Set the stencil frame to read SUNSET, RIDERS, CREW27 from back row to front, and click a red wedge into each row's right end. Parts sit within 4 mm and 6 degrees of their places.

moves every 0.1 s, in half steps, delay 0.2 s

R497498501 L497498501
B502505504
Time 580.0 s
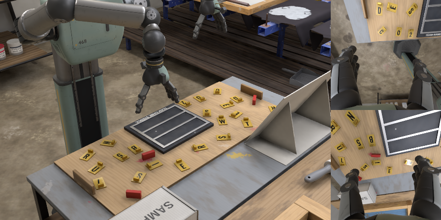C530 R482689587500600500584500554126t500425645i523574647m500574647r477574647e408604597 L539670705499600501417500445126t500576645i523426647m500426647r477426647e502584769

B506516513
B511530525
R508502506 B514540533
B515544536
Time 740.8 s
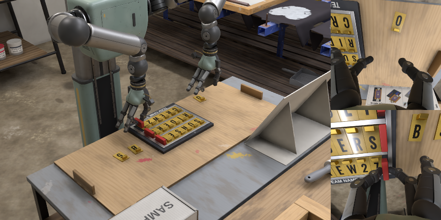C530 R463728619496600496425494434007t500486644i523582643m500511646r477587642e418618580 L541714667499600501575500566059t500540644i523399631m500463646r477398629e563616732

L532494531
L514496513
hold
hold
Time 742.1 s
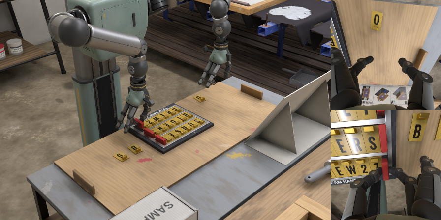C530 R463728619496600497425494435007t500486644i523582643m500511646r477587641e418619580 L549713675500600502575499566059t500540644i523399631m500463646r477398629e563617741

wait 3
R496504500495500496500
R494510499494500495500
R496512500
R497510501498500499500
R498508499
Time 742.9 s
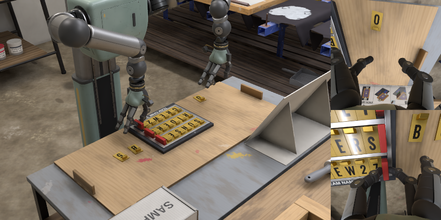C530 R462730619498600494424494435007t500486644i523582643m500511646r477587641e419620580 L549713675500600502575499566059t500540644i523399631m500463646r477398629e563617741

R498506499
R497508501
R497510501
R496512500
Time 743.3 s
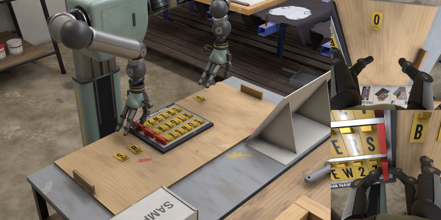C530 R462732618498600493424494435007t500486644i523582643m500511646r477587641e420621580 L549713675500600502575499566059t500540644i523399631m500463646r477398629e563617741

R496518500 L498500499
R496522500
R496524500
hold
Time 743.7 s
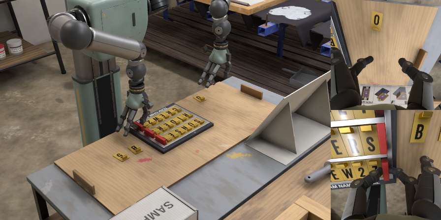C530 R462732619498600493424494435007t500487644i523582643m500511646r477587641e420622580 L549713675500600502575499566059t500540644i523399631m500463646r477398629e563617741

hold
R495512497
R495504497
R494500499
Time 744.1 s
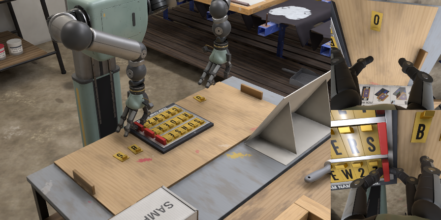C530 R462733619498600493424494435007t500487643i523582643m500512645r477587641e420622580 L549713675500600502575499566059t500540644i523399631m500463646r477398629e563617741

R496496500
R496496500
R496496500
hold
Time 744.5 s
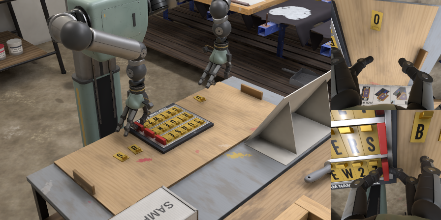C530 R462732618498600494424494435008t500486644i523582643m500511646r477587641e420622580 L550713675500600502575499566059t500540644i523399631m500463646r477398629e563617741

hold
Rt500510496i500499500m500484493r500501499
R496500500t500501500i500501500m500499500r500501500
Rt500499500i500501500m500501500
Rr500501499
Rt500500499i500499500m500501499
R498498499t500500499r500499501e503492504
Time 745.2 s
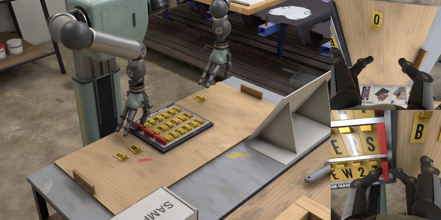C530 R462732618498600493424494435011t500484645i523583643m500513647r477587641e419622580 L550713675500600502575499566059t500540644i523399631m500463646r477398629e563617741

R497490501t500496500i500501499m500505500e497488501
R497480501t500491500i500511493m500509501r500508494e493486501
R498466499t500486500i500513492m500512501r500511492
R496456494501502498500t500487500i500513491m500513500r500509493
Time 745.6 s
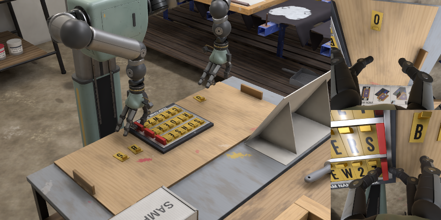C530 R462731618498600494424494435016t500481645i523583643m500515646r477587641e419619580 L550713675500600502575499566059t500540644i523399631m500463646r477398629e563617741

R487454481501508498500t500488500i500511492m500513500r500507495
R476456462503514499500t500489500i500508494m500513500
R463464438503520499500r500504497
R451474418503528499500i500502498r500504497
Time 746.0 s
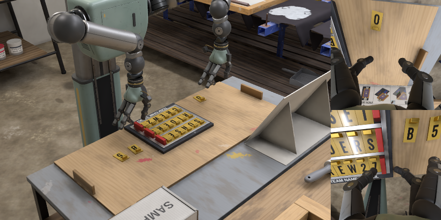C530 R460722615499600494422495438045t500467645i523599633m500530647r477594636e409614579 L550713675500600502575499566059t500540644i523399631m500463646r477398629e563617741

R442478403503534499500i500502498r500504496e386504492
R440480398503534499500r500504496e390510498
R441480401504534497500e400514505
R445482407504532497500r500502498e418516509
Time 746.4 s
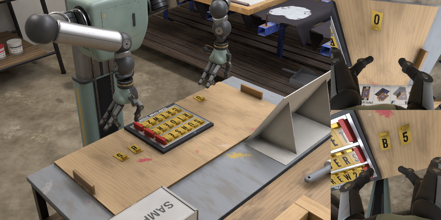C530 R450716596499600497410498456058t500461645i523600631m500537647r477598634e384615578 L549713675500600502575499566059t500540644i523399631m500463646r477398629e563617741

R455484423503528499500i500503497e440512509
R467488444500520500500
R481492466498512499500r500504497
R491496487
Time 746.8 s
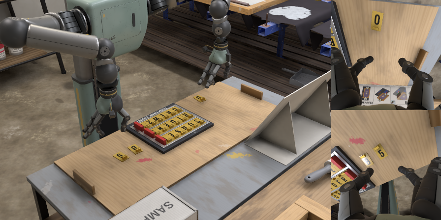C530 R439712578500600500403501477058t500461645i523601631m500537647r477595635e369618579 L549713675500600502575499566059t500540644i523399631m500463646r477398629e563617741

R496498498499502502500r500505496
Rr500504496
R499498502r500504496
hold
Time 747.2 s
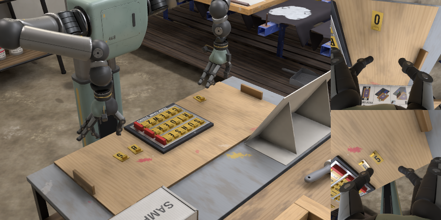C530 R438712574500600500402500481058t500461645i523600631m500537647r477599632e368618580 L549713675500600502575499566059t500540644i523399631m500463646r477398629e563617741

hold
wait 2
R501498503
hold
hold
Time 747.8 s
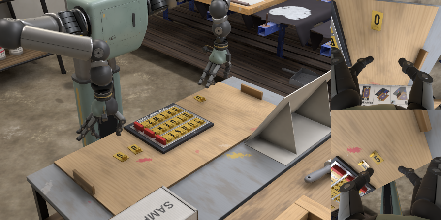C530 R438712574500600500402500481058t500461645i523600631m500537647r477599633e368618580 L549713675500600502575499566059t500540644i523399631m500463646r477398629e563617741

hold
hold
hold
hold
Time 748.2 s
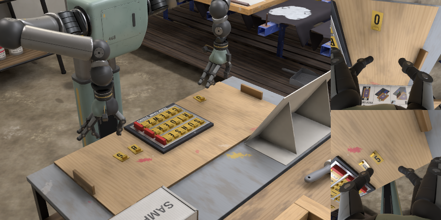C530 R438712574500600500402500481058t500461645i523600631m500537647r477599633e368618580 L549713675500600502575499566059t500540644i523399631m500463646r477398629e563617741

hold
hold
hold
hold
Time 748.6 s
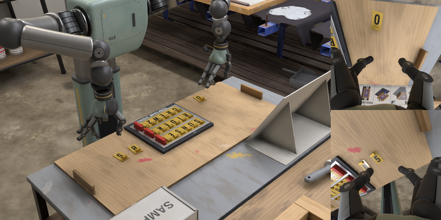C530 R438712574500600500402500481058t500461645i523600631m500537647r477599633e368618580 L549713675500600502575499566059t500540644i523399631m500463646r477398629e563617741

done
